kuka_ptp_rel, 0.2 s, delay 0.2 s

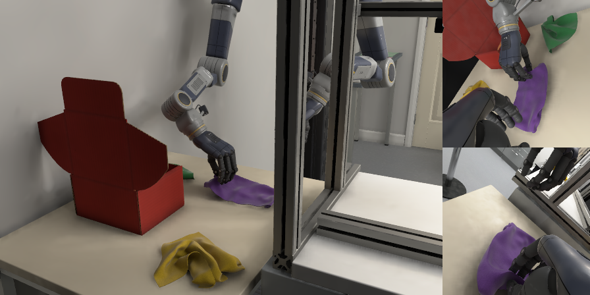R joints 2 27 -17 52 50 -78 -94, 463 -33 44, -1 6 -100, -11 99 7, 4, tips 15 39 122, 21 58 124, 4 59 124, -13 55 122, -28 57 109. L joints -40 -16 34 111 30 -67 -36, 365 133 131, 0 0 -100, -75 66 0, 30, tips 15 -25 124, 21 -69 125, 4 -69 125, -13 -70 122, -27 -72 109. Torso joints 742. Base. Camera 1452 559 549, -81 -49 -34, -51 86 -3

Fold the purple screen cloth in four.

R: PTP_REL {A1 -0.84, A2 0.13, A3 -0.45, A4 2.25, A5 -0.81, A6 -0.85, A7 2.85}
R: GRIP(0.8)
L: GRIP(30.1)
